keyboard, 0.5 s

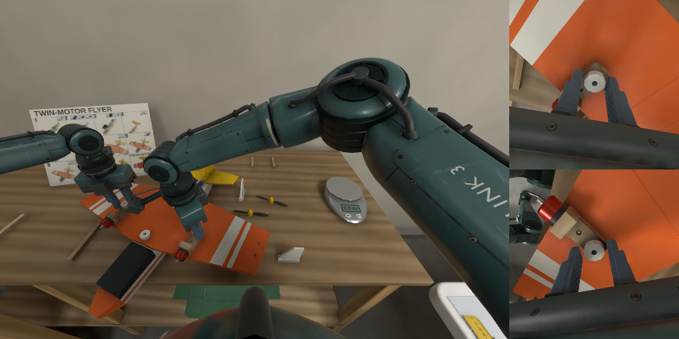R -149 391 257, 3 100 1, -60 1 80, 32. L -383 393 344, 0 100 0, 98 0 20, 29. Base. Head 0 38. Camera 495, 0 62 79, 100 0 0

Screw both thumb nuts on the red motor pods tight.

R> a1 w2 k2 q64 l1 z2 L> q64 z5
